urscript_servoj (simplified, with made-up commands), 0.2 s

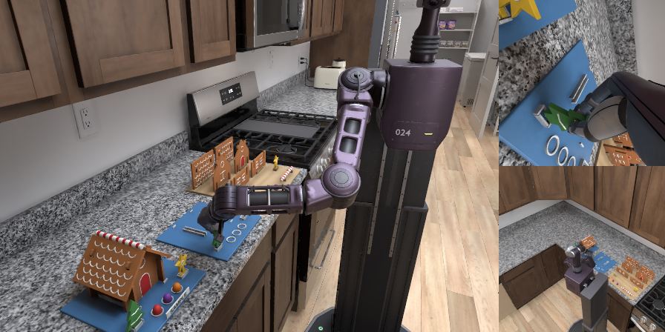R joints 54 0 86 80 -96 -66 22, 297 -512 981, -49 14 -86, -22 -98 -4, 2, tips 12 30 105, 19 45 106, 3 46 105, -11 40 102, -23 41 92. Torso joints 844. Base. Camera 1054 -219 1544, -88 -23 -41, -24 97 -1
servoj([0.9491, -0.0077, 1.5079, 1.3939, -1.6706, -1.1520, 0.3927])
rq_move(248)
set_thumb([0.012, 0.030, 0.105])
set_index([0.019, 0.045, 0.106])
set_middle([0.003, 0.046, 0.105])
set_ring([-0.011, 0.040, 0.102])
set_little([-0.023, 0.041, 0.092])
set_torso([0.844])
set_base([0.000, 0.000, 0.0000])

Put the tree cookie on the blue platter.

servoj([0.9453, -0.0064, 1.5113, 1.3897, -1.6675, -1.1514, 0.3969])
rq_move(255)
set_thumb([0.014, 0.045, 0.100])
set_index([0.018, 0.038, 0.104])
set_middle([0.004, 0.042, 0.103])
set_ring([-0.010, 0.038, 0.101])
set_base([0.000, 0.000, -0.0002])
